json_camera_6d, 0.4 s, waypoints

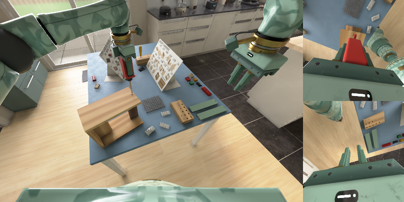R 282 -57 383, 1 64 77, -22 -75 62, 22. L -108 -143 513, 0 63 77, 56 64 -53, 42. Base. Head 0 50. Camera 712, 0 -64 -77
{"right": {"position": [0.282, -0.057, 0.383], "rotation": [-0.974, 0.177, -0.138, -0.224, -0.749, 0.624], "gripper": 0.022}, "left": {"position": [-0.108, -0.143, 0.513], "rotation": [0.831, -0.430, 0.352, 0.556, 0.643, -0.526], "gripper": 0.042}, "base": [0.000, 0.000, 0.000], "head": [-0.001, 0.874]}

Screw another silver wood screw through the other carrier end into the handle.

{"right": {"position": [0.282, -0.058, 0.383], "rotation": [-0.974, 0.177, -0.138, -0.224, -0.748, 0.624], "gripper": 0.022}, "left": {"position": [-0.109, -0.141, 0.518], "rotation": [0.831, -0.429, 0.353, 0.556, 0.642, -0.528], "gripper": 0.032}, "base": [0.000, 0.000, -0.001], "head": [-0.002, 0.874]}
